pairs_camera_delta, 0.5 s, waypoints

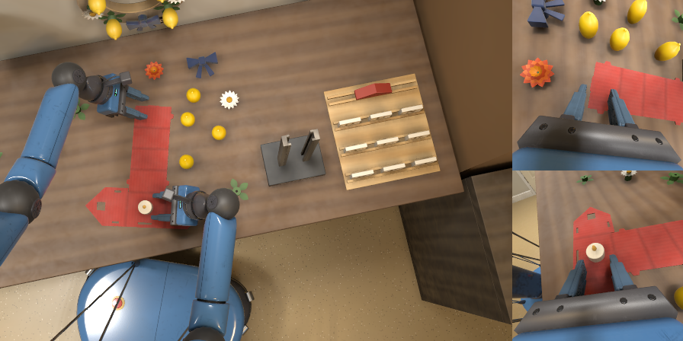R -247 92 1388, -77 7 64, 4 -99 15, 44. L -299 -166 1426, 57 20 79, -3 97 -22, 40. Base. Camera 1410, -1 -15 -99

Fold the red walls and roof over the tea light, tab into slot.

R: position x=+6 y=+1 z=+11 rotation rx=+0.2 ry=-4.3 rz=+0.7 grip=-15 | L: position x=+0 y=+2 z=+11 | base forward=+0 left=+0 turn_left=+0.0
